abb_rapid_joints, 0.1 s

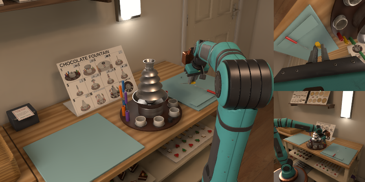R joints 57 -15 120 12 51 -28, 372 -416 145, 36 -25 -90, 57 82 0, 12. Camera -136 676 729, 56 -69 -47, -79 -61 -5
MoveAbsJ [57.2,-15.4,120.5,12.2,51.5,-28.0], vmax, fine, tool0;
g_MoveTo 12.5;

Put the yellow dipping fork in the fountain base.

MoveAbsJ [52.7,-12.3,114.6,3.7,61.4,-11.6], vmax, fine, tool0;
g_MoveTo 6.5;
